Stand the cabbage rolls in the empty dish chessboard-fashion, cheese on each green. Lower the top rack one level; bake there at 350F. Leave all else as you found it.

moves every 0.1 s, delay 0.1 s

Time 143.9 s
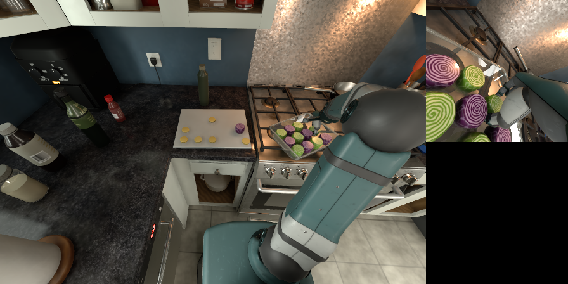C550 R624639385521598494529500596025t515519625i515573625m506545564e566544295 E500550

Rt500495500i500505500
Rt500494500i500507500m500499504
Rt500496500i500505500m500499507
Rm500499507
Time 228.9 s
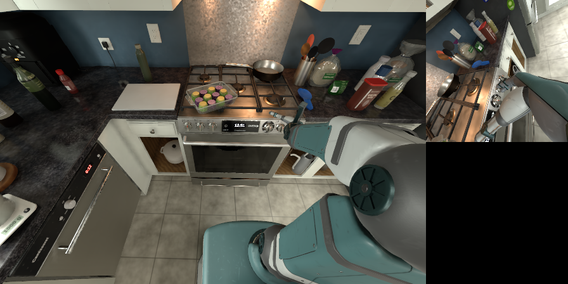C550 R574615379467530590586550515096t515488623i524606624m506606625e544533260 E500550

R512537506501509512500t500514501i500487500m500488500
R513540505501511513500t500507500i500488500m500488500
R514541505501511514500i500494500m500488500
R515542506501512514500t500502498i500494500m500489500
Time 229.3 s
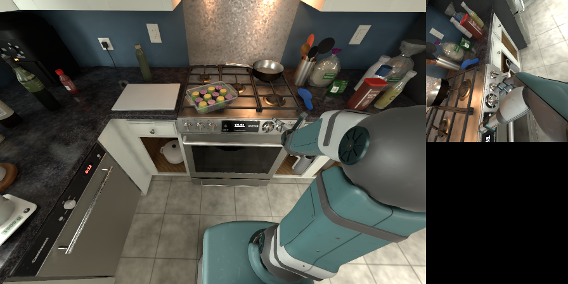C550 R579631382476523594576565504068t515504625i524585625m506589625e550535279 E500550

R515542506502512514500t500509499i500496500m500495500
R514542506502512514500t500503500
R514542506501512514500t501515499i499491499m500492498
R515542506501512514500t500504500i500498500m500498499
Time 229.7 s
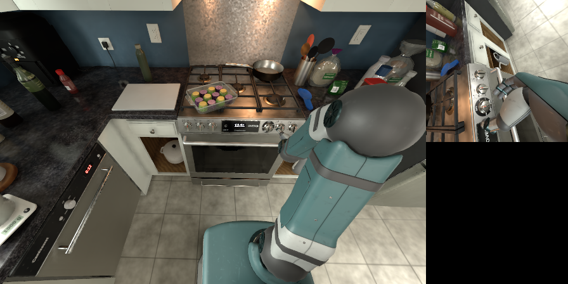C550 R585649385489516598560580494056t515509624i524580625m506581625e557543298 E500550

R515541506501512513500t501517498i499494499m500493498
R514542505501512513500t499497500i500504500m500503501
R514542505501512513500
R514541506502513513500
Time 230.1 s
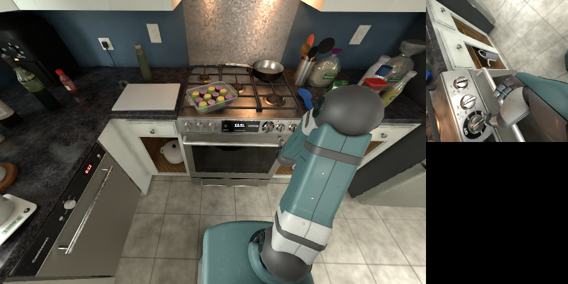C550 R591665387502514599544589487040t516521624i523575625m506576624e563551309 E500550

R514541507502513513500
R514540507501512513500m500501500
R514537509501511511500
R513532513501509509500
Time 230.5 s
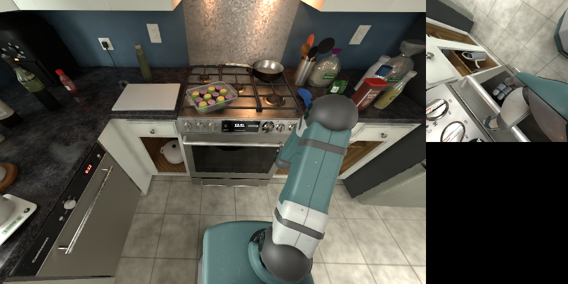C550 R597682390518513598522596483051t515513624i524580625m506580625e569564322 E500550

R512524517500507507500
R511517520500505505500
R510510522
R508506524
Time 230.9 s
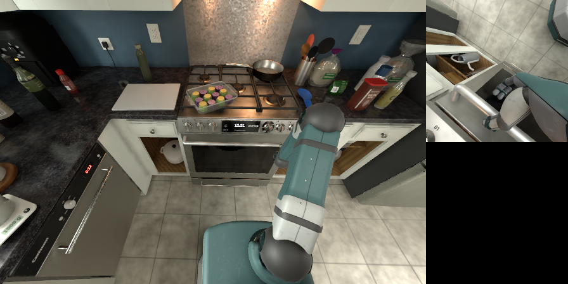C550 R603694398527514595510598482052t515513624i524580625m506580625e572574328 E500550

R507504523
R506503521500499500500
R503501513
hold
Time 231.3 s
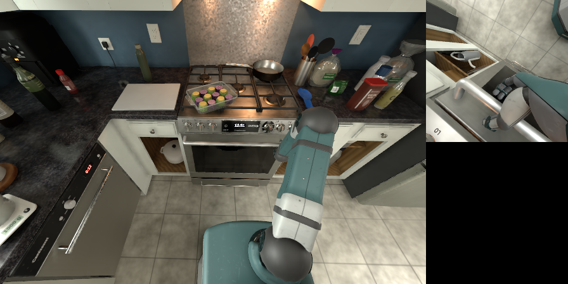C550 R606696407527515595509598482052t515513624i524580625m506580625e573579331 E500550

hold
Rt500505500i500495500m500495500
hold
Rt500505500m500495500
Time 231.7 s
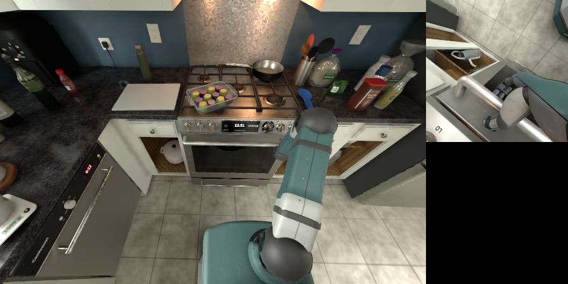C550 R606696409527515595509598482050t515514624i524579625m506579625e573580331 E500550

Rt500504500i500496500m500495500
Rt500504500i500496500m500495500
Rm500495500
Rt500503500i500496500m500495500
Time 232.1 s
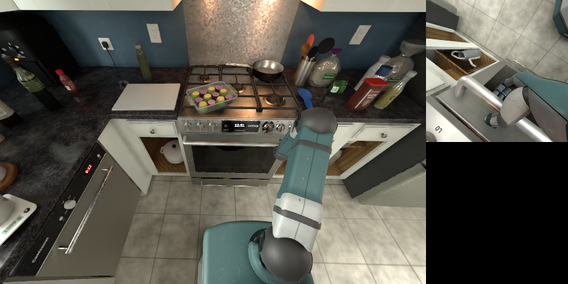C550 R606696409526515595509598482038t515520624i523573625m506572625e573580331 E500550

Rt500504500m500495500
Ri500497500m500495500
Rt500504500i500497500m500495500
Rt500504500i500497500m500495500
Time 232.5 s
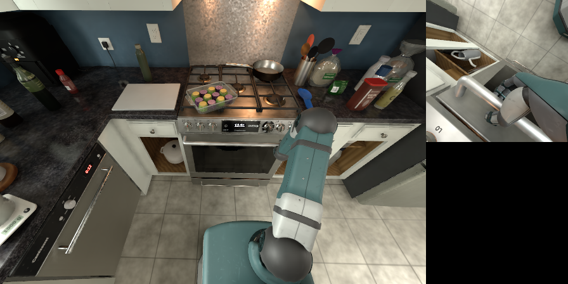C550 R606696409526515595509598482029t515524624i523569625m506566625e573580331 E500550

Rt500504500i500497500m500495500
Rt500504500i500497500m500495500
Rt500504500i500497500m500495500
Rt500504500i500497500m500495500
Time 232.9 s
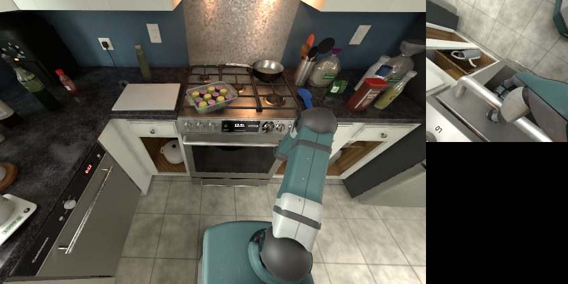C550 R606696409526515595509598482020t515528624i523565625m506560625e573580331 E500550

Rt500504500i500497500m500495500
Rt500504500i500497500m500495500
Rt500502500i500499500m500499499
Rt501512496i499495498m499494496
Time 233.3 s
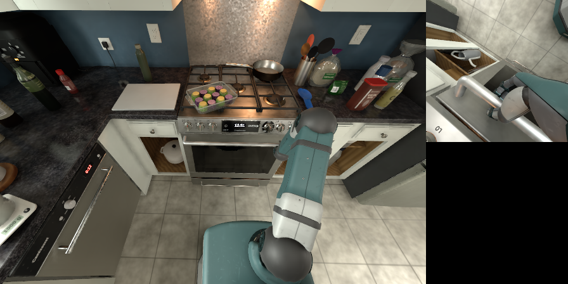C550 R606696409526515595509598482011t515532625i524562625m506554626e573580331 E500550

Rt503525490i498489496m499489493
Rt504534483i498484493m499484490
Rt504531485i498484494m499486492
Rt503527486i498484494
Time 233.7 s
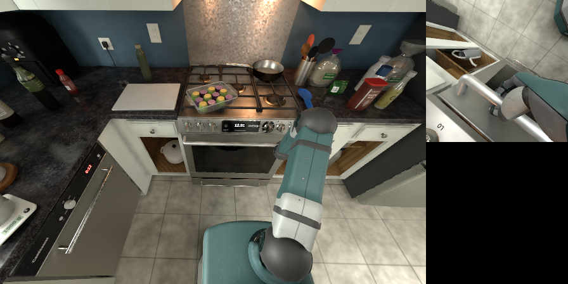C550 R607695410526514595510598483000t516540622i523560624m505549622e573580331 E500550

Rt503525488m500491496
Ri497485494
R499503492
R499505481499501501500
R499507468498502501500
R499510457497503501500t504527486i499487495m499490494
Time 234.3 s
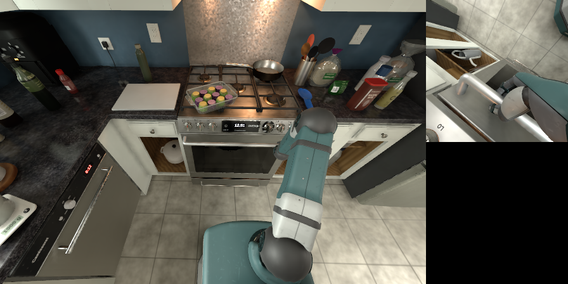C550 R607696406527515595509598482000t516540622i522558623m505547622e573579330 E500550

R499512452496503501500
R498514447496504502500t504529485i499487495m499490494
R499516444496505502500
R499519443496505502500
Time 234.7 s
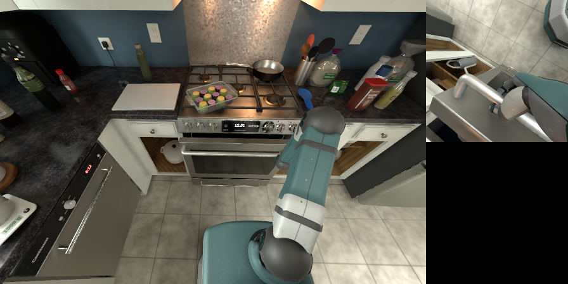C550 R606701388532519593506597478000t517542621i522556623m506546622e576577328 E500550

R499521444496505502500t503526487i499487495m499489494
R499522445496505502500
R499524446496506502500
R499525447496506502500t502523488i497485494
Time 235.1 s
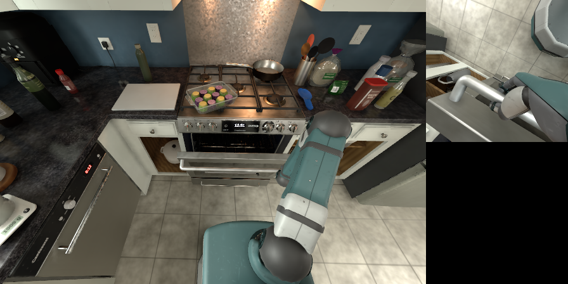C550 R606710367538525589502596473000t517545621i523556623m505544621e582582327 E500550

R499526447496506502500
R499528448496507502500
R499530449495507503500
R499531451495507503500
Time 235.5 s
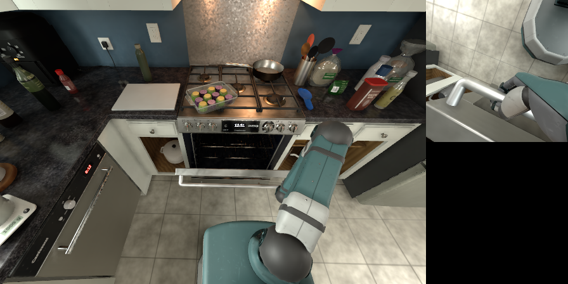C550 R606721350544529585497595469000t517547620i522557624m505544621e589591328 E500550

R499532452496508503500t503522488i498486494
R498534452496508503500
R498535454496508503500t502517492i499489496m500493496
R497536456495508504500t501506498i500496499m500498499
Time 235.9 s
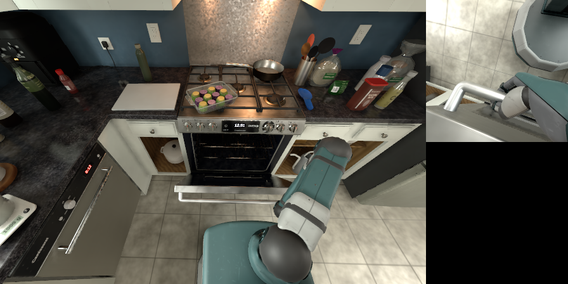C550 R606735332552534579490594466000t517547620i522557624m505544621e598607325 E500550

R497538457495508504500t500499500i500501500m500501500
R497540459496508504500t501497500i500502500m500503500
R496541462496508504500t501497500i500504500m500504500
R496543464496508504500t501484501i501514500m500523502
